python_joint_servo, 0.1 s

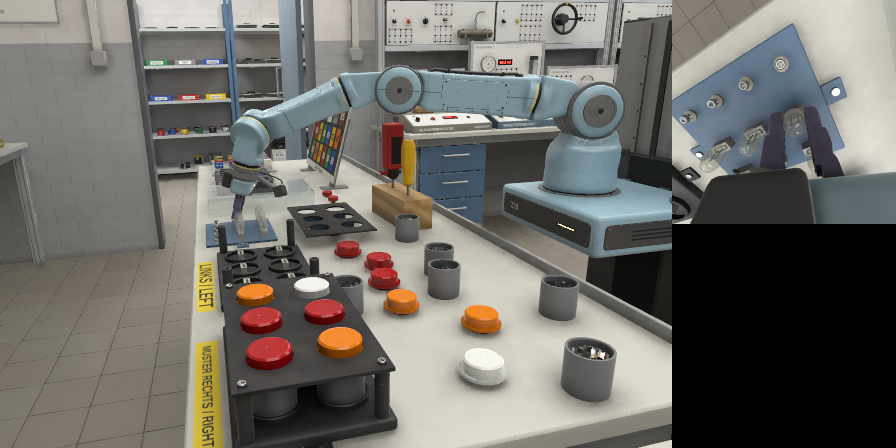R joints 15 77 0 34 -17 61 -16, 807 -200 37, 27 -9 -96, -25 -97 2, 19. Torso joints 522. Base. Camera 831 952 335, -21 -94 -28, -97 23 -3
arm.servo_j([0.256, 1.352, -0.007, 0.596, -0.300, 1.065, -0.283])
arm.gripper.move(0.019)
torso.move(0.522)
base.move(0.000, 0.000, 0.000)

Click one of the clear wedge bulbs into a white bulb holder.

arm.servo_j([0.255, 1.354, -0.006, 0.594, -0.299, 1.066, -0.283])
arm.gripper.move(0.010)
